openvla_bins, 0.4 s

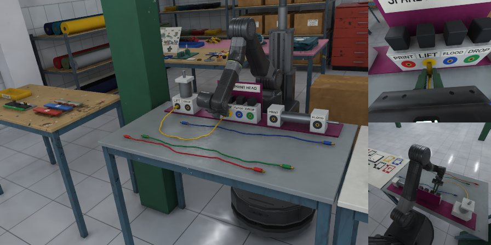R 212 -43 1612, 49 26 83, 83 14 -54, 14. Base. Camera 684, -11 -91 -40

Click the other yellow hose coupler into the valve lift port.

134 124 137 130 129 126 1 128 128 128
